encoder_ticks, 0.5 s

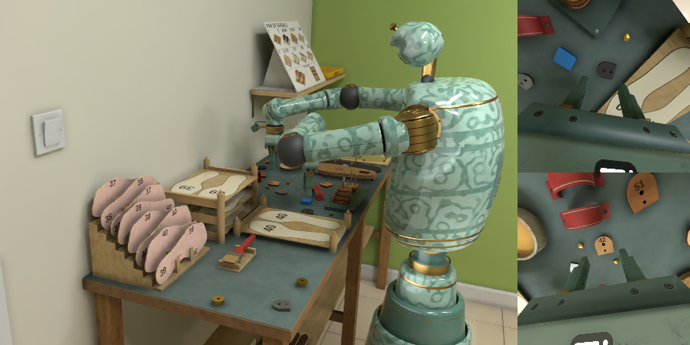R joints 95 23 -100 59 123 -96 58, 608 -191 81, -1 1 -100, 12 -99 -1, 53. L joints 85 20 -87 108 115 -112 -32, 403 32 84, 0 0 -100, -40 91 0, 54. Torso joints 333. Base. Camera -67 1599 645, 36 -88 -30, -92 -39 2
3130,2310,914,2722,3453,958,2708,53,3010,2271,1053,3272,3353,772,1683,54,333,0,0,2048

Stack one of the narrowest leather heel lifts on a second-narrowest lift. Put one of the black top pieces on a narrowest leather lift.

3109,2304,914,2715,3430,981,2698,53,2978,2274,1046,3267,3312,787,1669,54,333,0,0,2048
